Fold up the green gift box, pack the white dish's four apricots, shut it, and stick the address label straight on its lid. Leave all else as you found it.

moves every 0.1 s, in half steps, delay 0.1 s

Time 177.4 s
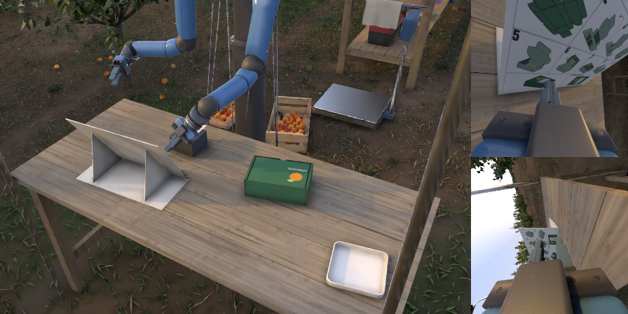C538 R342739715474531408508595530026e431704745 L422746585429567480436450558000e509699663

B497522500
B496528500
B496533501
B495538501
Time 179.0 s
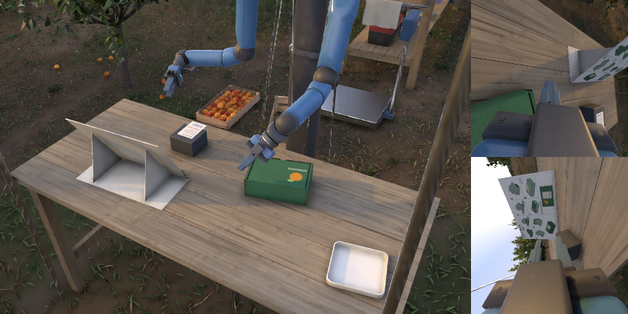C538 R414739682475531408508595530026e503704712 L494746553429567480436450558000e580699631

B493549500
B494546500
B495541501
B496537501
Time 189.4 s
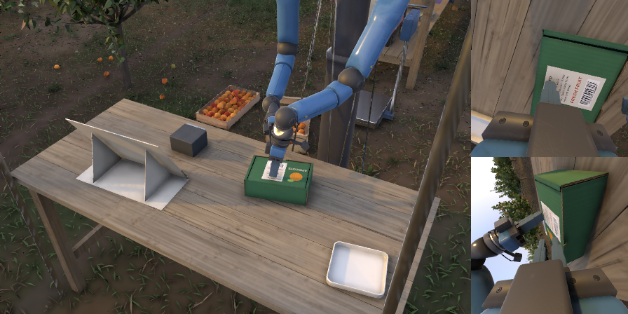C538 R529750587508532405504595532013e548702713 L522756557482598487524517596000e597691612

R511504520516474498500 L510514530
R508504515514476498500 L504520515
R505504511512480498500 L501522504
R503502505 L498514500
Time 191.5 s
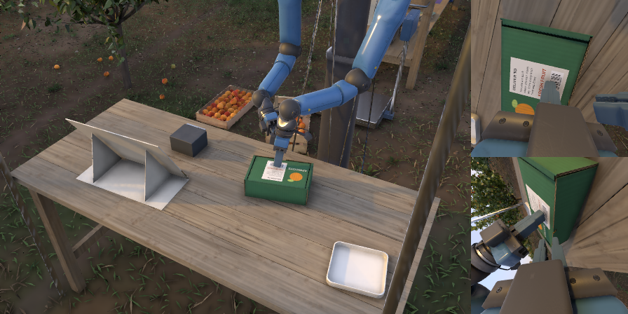C538 R532751593530545416496589546013e550703710 L527758573483598487524517596000e605697622

R495496505 L525458495498500502500
R497494510 L553448493495500503500
R498492514 L580454489493498505500
R500492514 L597464485493498505500
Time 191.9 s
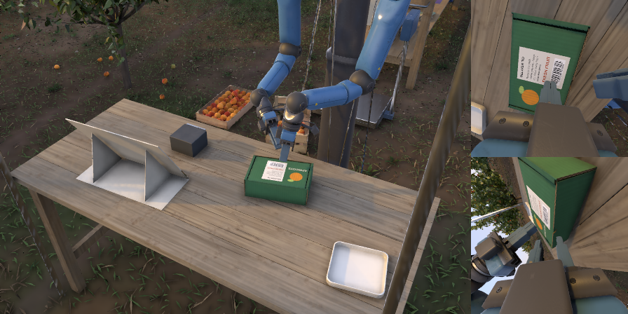C538 R531750594531545416496589546036e551703710 L534749572481597485523520595007e610700624

R496492514 L603470484491498505500
R494492513 L603470484491498505500
R494494511 L597472483492498503500
R497496510 L589474484492498503500
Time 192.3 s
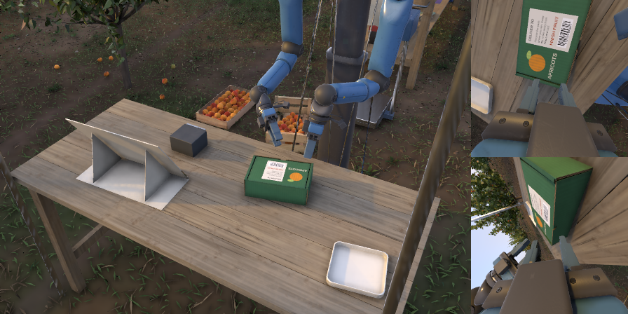C538 R530748597531545416496589546040e553702712 L557743569477595479521526594040e627704633

R497496508 L568480489
R497496506 L545488494496500501500
L523494495
hold
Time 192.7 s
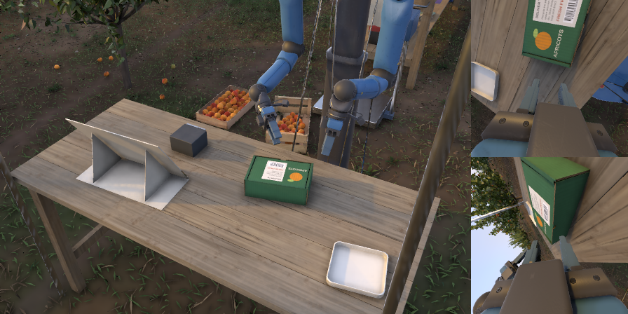C538 R529748599531545416496589546040e554702713 L570739567476594475520531593040e635704640

hold
hold
hold
hold
R502498502
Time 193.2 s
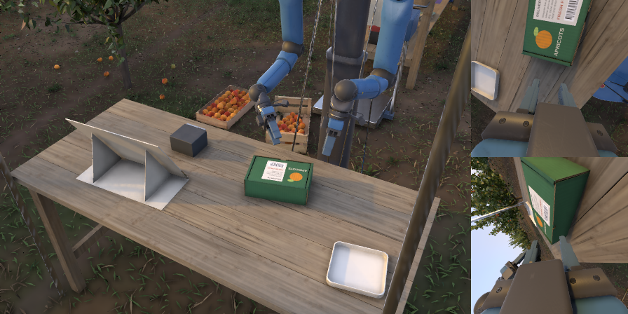C538 R529748599531545416496589546040e554702713 L570739566476594474520531593040e635704640

R504498503
hold
hold
hold
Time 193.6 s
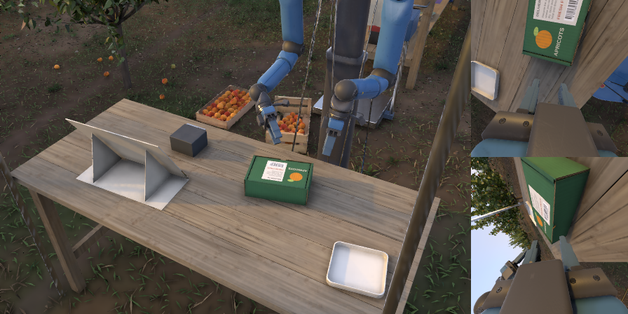C538 R530748599531545416496589546040e554702713 L570739566476594474520531593040e635704640

R500500500
hold
hold
hold
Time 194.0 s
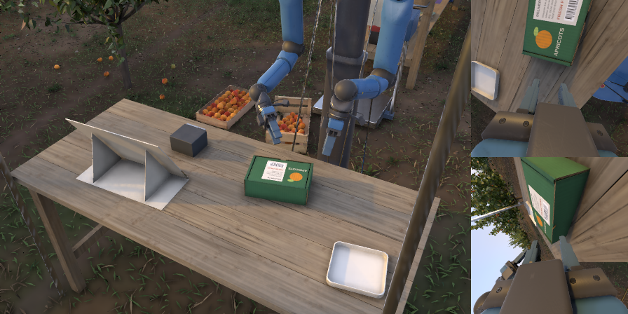C538 R530748599531545416496589546040e554702713 L570739566476594474520531593040e635704640

hold
hold
hold
hold
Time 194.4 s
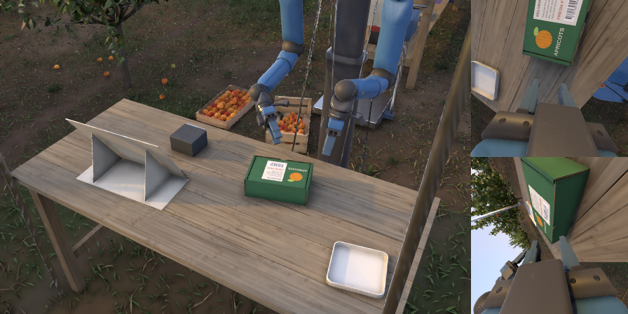C538 R530748599531545416496589546040e554702713 L570739566476594474520531593040e635704640

done
